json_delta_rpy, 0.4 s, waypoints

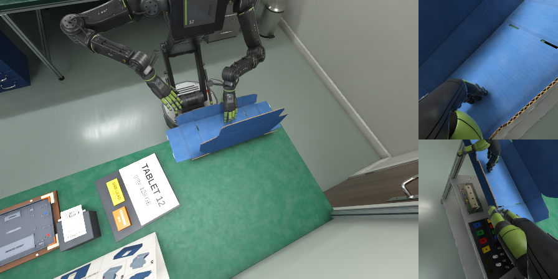R 327 -274 905, -12 -9 -99, 75 64 -15, 30, tips 55 104 74, 27 143 97, 4 153 102, -18 145 98, -39 123 85. L 462 24 825, -13 2 -99, -98 14 13, 96, tips 6 23 117, 21 -106 124, 3 -107 126, -12 -107 122, -32 -103 103. Base. Camera 918 -348 1740, -32 23 -92, 37 92 10

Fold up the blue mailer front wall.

{"right": {"position": {"x": 0.3, "y": 0.5, "z": 0.1}, "rotation": {"roll": 0.0, "pitch": 0.1, "yaw": 0.0}, "thumb": {"thumb_x": -0.2, "thumb_y": 0.2, "thumb_z": 0.1}, "index": {"index_x": 0.0, "index_y": -0.4, "index_z": 0.0}, "middle": {"middle_x": -0.1, "middle_y": 0.1, "middle_z": -0.1}, "ring": {"ring_x": 0.0, "ring_y": 0.0, "ring_z": -0.6}, "little": {"little_x": -0.3, "little_y": -0.1, "little_z": 0.5}}, "left": {"position": {"x": -3.3, "y": 2.6, "z": -8.4}, "rotation": {"roll": 0.4, "pitch": 2.4, "yaw": 0.2}, "thumb": {"thumb_x": -2.1, "thumb_y": -0.5, "thumb_z": -0.3}, "index": {"index_x": 0.3, "index_y": 0.0, "index_z": 0.5}, "middle": {"middle_x": 3.1, "middle_y": 2.4, "middle_z": -1.1}, "ring": {"ring_x": 0.0, "ring_y": 0.2, "ring_z": 0.0}, "little": {"little_x": 4.0, "little_y": -2.0, "little_z": -1.0}}, "base": {"forward": -0.1, "left": 0.0, "turn_left": 0.0}}
